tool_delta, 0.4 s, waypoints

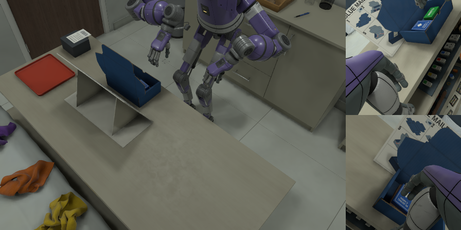R -29 962 1137, 0 100 0, -62 0 -78, 64, tips 15 7 124, 21 86 125, 4 86 125, -12 86 122. L 212 984 1014, 0 100 0, 96 0 28, 32, tips 15 -23 124, 21 -70 125, 4 -71 125, -13 -71 122. Base. Camera 1121, 2 77 64, 100 -3 0

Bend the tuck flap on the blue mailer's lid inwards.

R492509490500500498492t500506500i500494500m500494500r500494500 L506485500500500500499t500500500i500500500m500501500r500501500 B500500500
